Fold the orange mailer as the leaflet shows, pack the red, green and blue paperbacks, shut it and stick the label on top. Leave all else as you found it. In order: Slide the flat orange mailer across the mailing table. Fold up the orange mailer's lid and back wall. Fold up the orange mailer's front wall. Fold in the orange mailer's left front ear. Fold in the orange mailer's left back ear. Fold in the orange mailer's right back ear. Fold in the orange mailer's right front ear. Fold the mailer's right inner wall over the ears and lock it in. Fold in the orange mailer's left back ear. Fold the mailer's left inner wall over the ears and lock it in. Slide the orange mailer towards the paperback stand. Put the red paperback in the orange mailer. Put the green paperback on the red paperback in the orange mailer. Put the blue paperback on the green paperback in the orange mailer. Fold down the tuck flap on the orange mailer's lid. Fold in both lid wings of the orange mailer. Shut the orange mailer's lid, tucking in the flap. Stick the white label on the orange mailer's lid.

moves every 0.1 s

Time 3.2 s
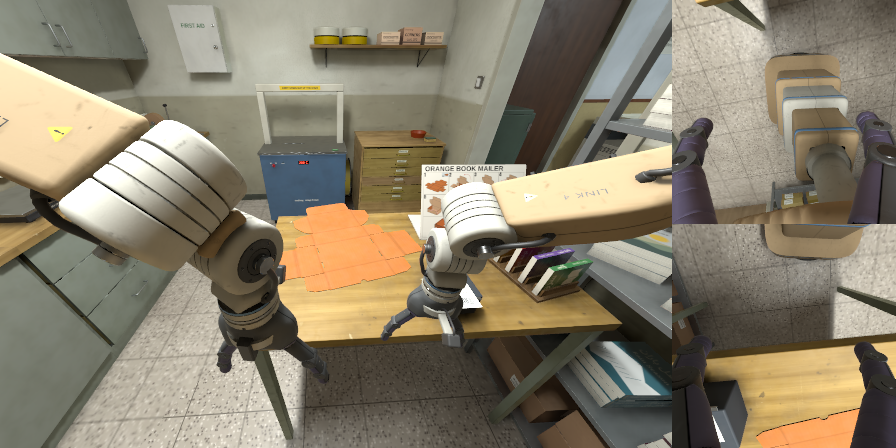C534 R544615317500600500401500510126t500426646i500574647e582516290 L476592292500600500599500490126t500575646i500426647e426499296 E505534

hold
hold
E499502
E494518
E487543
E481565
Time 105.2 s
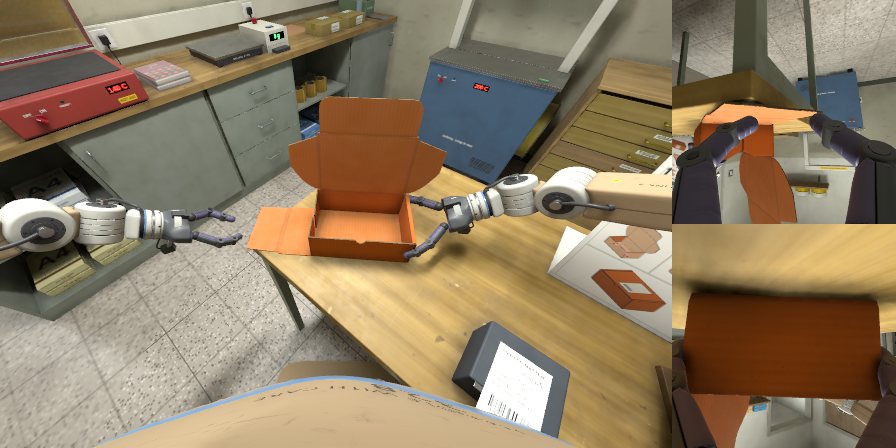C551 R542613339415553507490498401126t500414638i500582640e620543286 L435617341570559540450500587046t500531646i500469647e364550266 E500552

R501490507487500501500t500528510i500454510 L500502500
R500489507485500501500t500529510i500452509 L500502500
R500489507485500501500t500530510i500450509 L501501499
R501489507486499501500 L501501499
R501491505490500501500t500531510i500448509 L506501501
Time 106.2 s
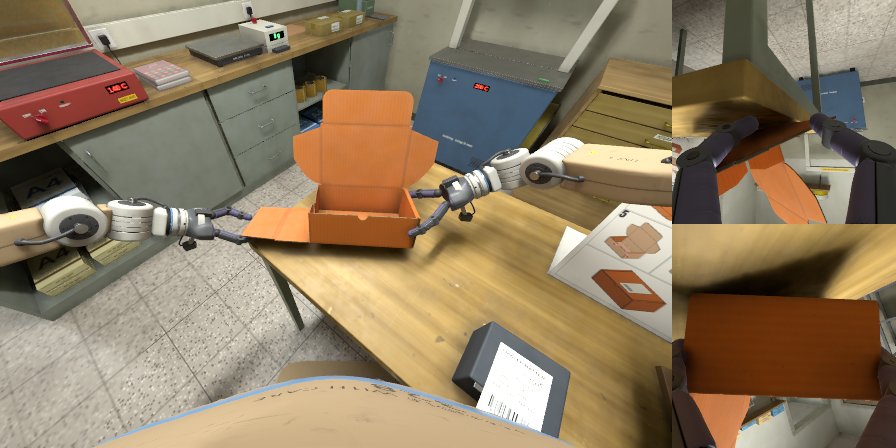C551 R542608343414551492491469405126t500414638i500581640e611543292 L445620345570559540450500587046t500531646i500469647e369554272 E500552

R499510489517500499500 L503493499
R500511488518500499500 L501493498499499499500
R500510490515500499500e510501492 L503490499498497498500
R499507492510500499500 L506483499496495497500i500501500
R499504495506499499500 L509477498493492495500
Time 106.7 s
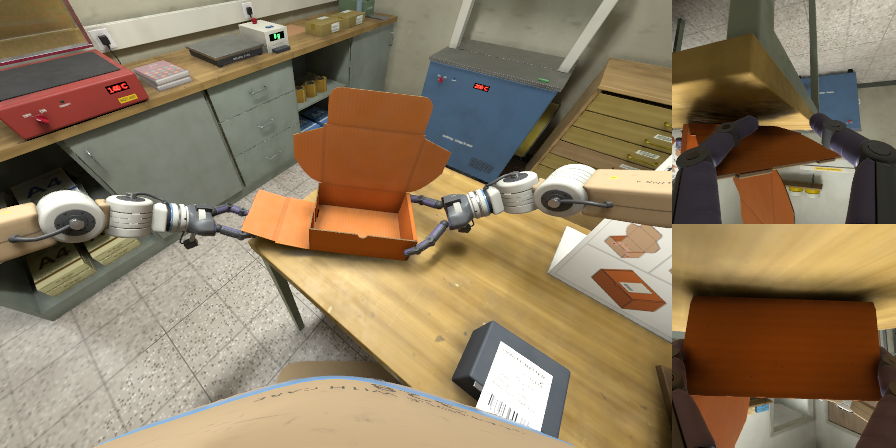C551 R542613339416553508489498401126t500413638i500581640e619542286 L446615345570558541446506584046t500532646i500469647e369552272 E500552

L512472498490490492500
L514474498489489491500
R499499498 L515481498489489491500
L516486497489489491500
L516488497489489491500
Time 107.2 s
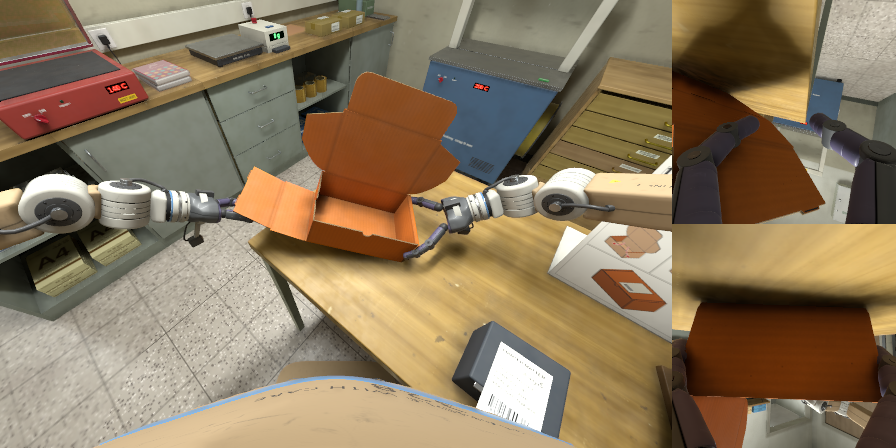C551 R541614338416553508490500400126t500414638i500581640e619542286 L454604344571555544434530568046t500532646i500470647e368551272 E500552

L515489498489489491500
Ri500446508 L515490498490489491500
L516492499489488491500e506500509
L516495500489489492500
L516496501490489492500
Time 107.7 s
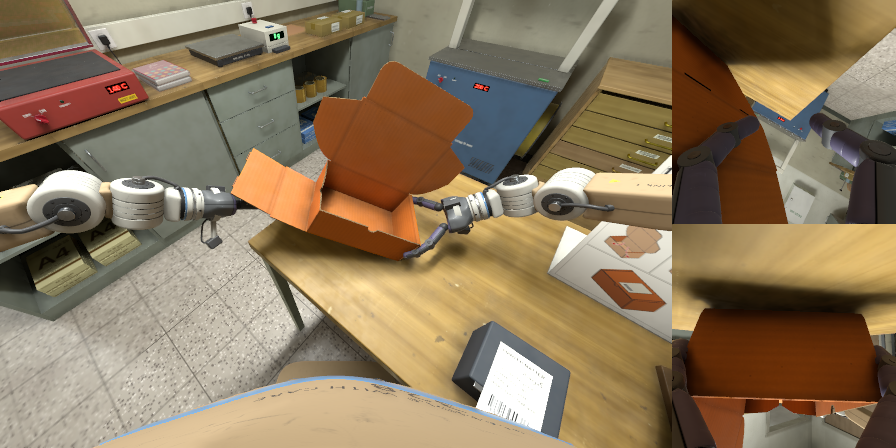C551 R541614338415553508490500400126t500413638i500581640e619543286 L462600344570553548428554545045t500532646i500470647e371552276 E500552

L516497501490489491500i500499500
L516497502489489491500
L518498503489488491500
Rt500495501i500519499 L520500504489488492500
Rt500484498 L521501505489489491500
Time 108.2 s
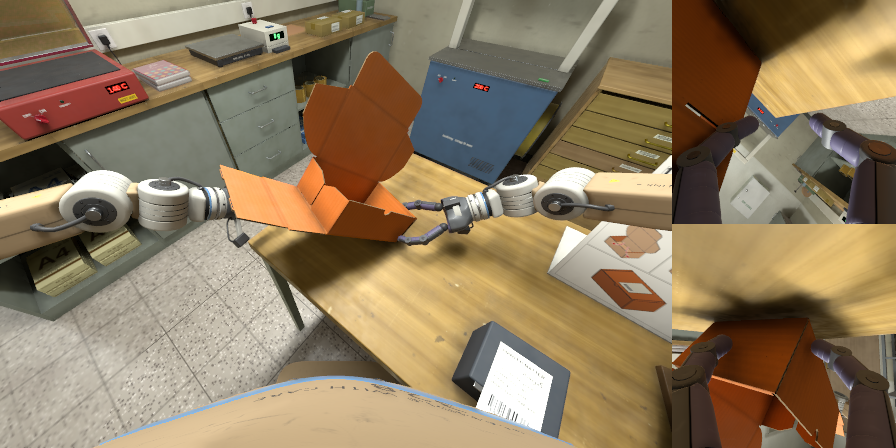C551 R541614338416553508490500400079t500441649i500537650e619542286 L472599346568552552432572516046t500532646i500469647e376555281 E500552

L515501503492492494500
L507500500497496497500
hold
hold
L499500499500500500500
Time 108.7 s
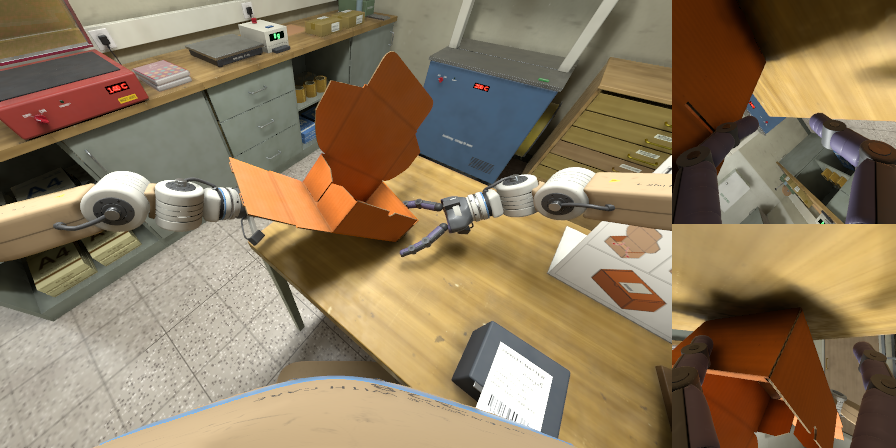C551 R541614338416553508491500400126t500427646i500573647e619542286 L476600347567552553436577506046t500532646i500469647e379557284 E500552

R499499498 L499501500
hold
hold
hold
L488497491500500499500
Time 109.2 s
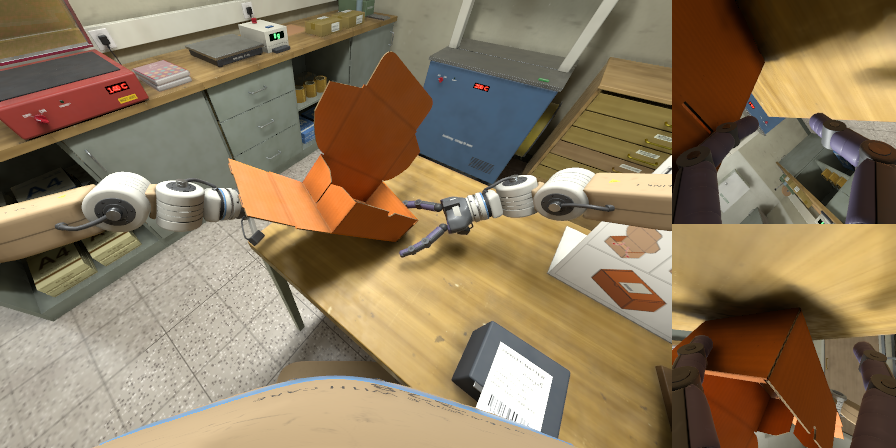C551 R541614338416553508491500400126t500426646i500573647e619542286 L475600347567552553436577506046t500532646i500469647e379558283 E500552

L476496484501500498500
L471496481502500498500
L472496481502500498500
L473498481501500497500
L474501480
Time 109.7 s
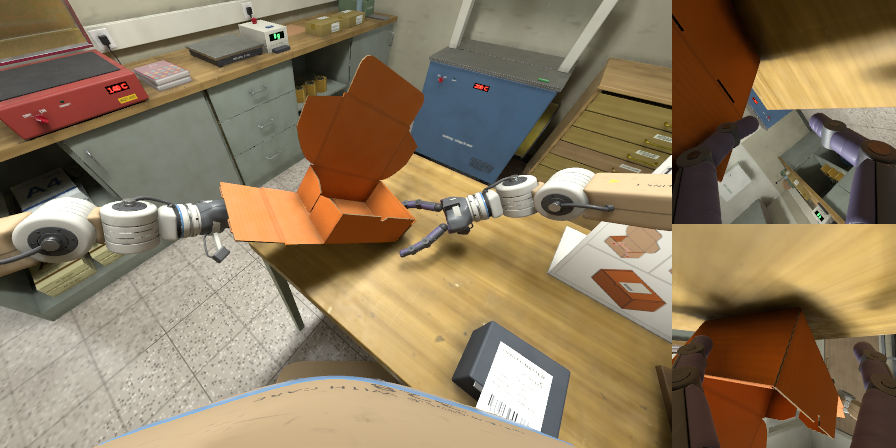C551 R541614338416553508491500400126t500426646i500573647e619542286 L460599338569548554439579507046t500532646i500469647e367555269 E500552

L473503480501501498500
L474505480501500497500
L477512482502500497500
L480519484502500497500
L484525488502500497500
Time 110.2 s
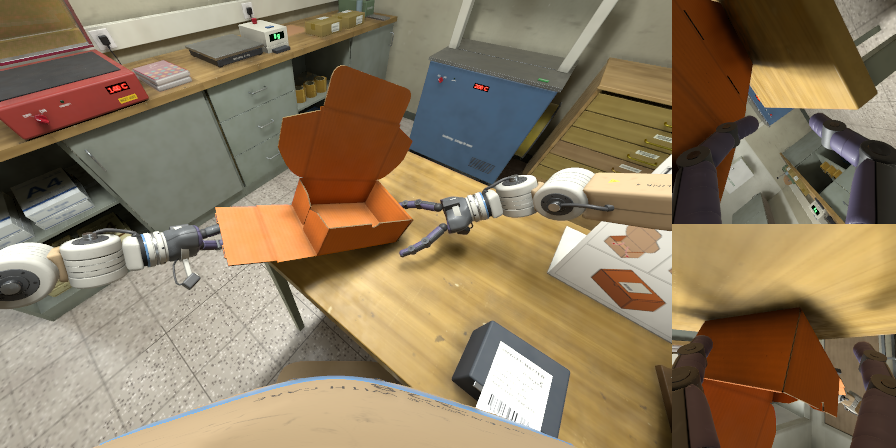C551 R541614338416553508491500400126t500426646i500573647e619542286 L448606329571543555443582510046t500532646i500469647e361552255 E500552

L489528490502500497500
L491530491502500496500
L493530493501500496500
L494531494501500497500
L496532495502500497500
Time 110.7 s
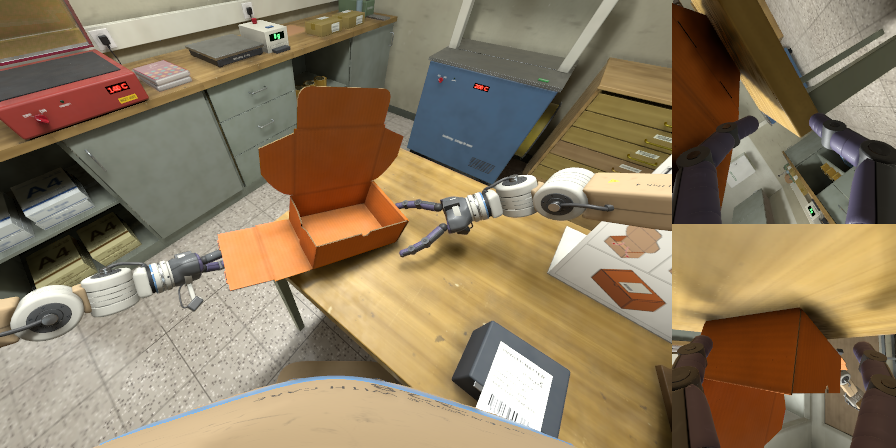C551 R541614338416553508491500400126t500426646i500573647e619542286 L443623325574537556449585512046t500532646i500469647e362560253 E500552

L497532496502500497500e510521507
L498532496501500497500e511521508
L499525498501499498500
L500520499501499499500
L501516499501500499500
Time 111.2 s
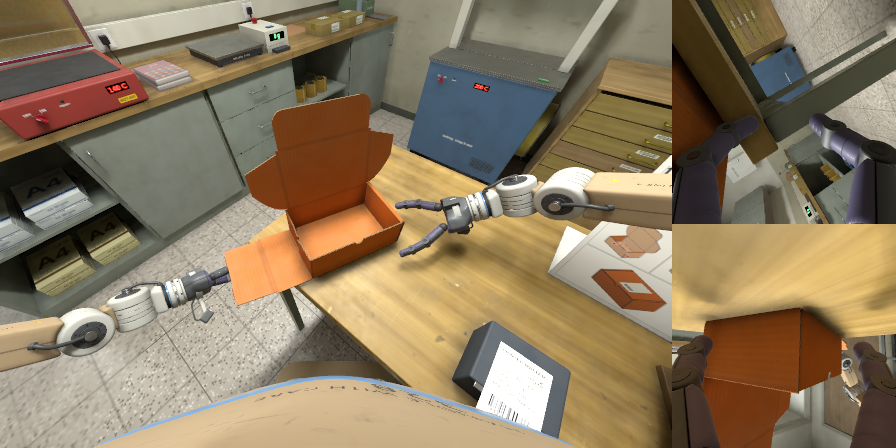C551 R541614338416553508491500400126t500426646i500573647e619542286 L442638325576532557453587514046t500532646i500469647e367570255 E500552

L501516499501500498500
L501516500
L501515500501499499500
L501509499
L501502499500500500500
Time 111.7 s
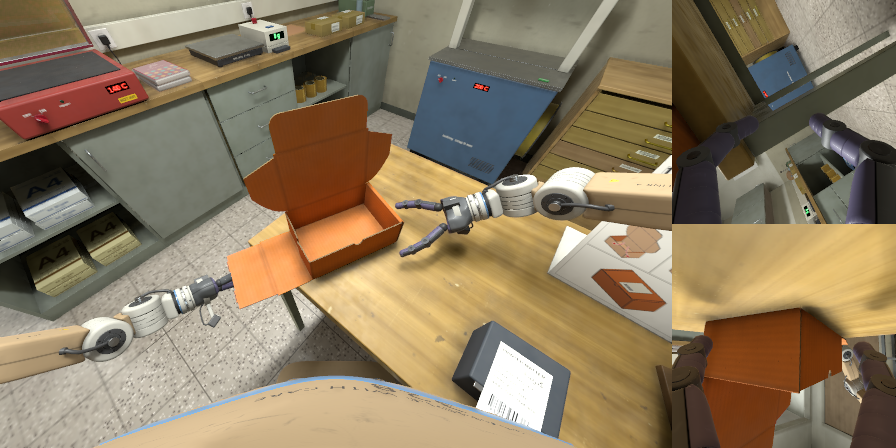C551 R541614338416553508491500400126t500426646i500573647e619542286 L443645325576529558455588515046t500532646i500469647e372577256 E500552

hold
hold
R491484503505496497500t500494497i500507497 L483498492501501501500
R483470508510491494500t500493496i500508496 L467497486502502502500
R479465510512489492500 L469496492505504504500
